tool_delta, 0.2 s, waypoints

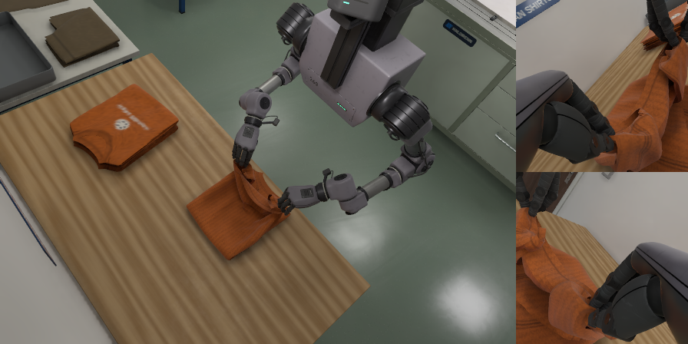R 149 1219 815, -11 93 -35, -22 -37 -90, 0, tips 15 37 125, 21 52 126, 5 53 126, -11 49 122, -28 48 110. L 287 1217 654, -37 93 -5, 92 37 9, 0, tips 14 -42 124, 21 -52 126, 5 -51 126, -11 -47 122, -28 -49 110. Base. Camera 1362, 14 84 53, 99 -16 0

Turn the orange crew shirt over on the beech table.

R501495506493499499499t506542476i498476488m500488493r501498499l500501500 L502505506507499500500t507459475i498526487m500513493r500500500l500499500
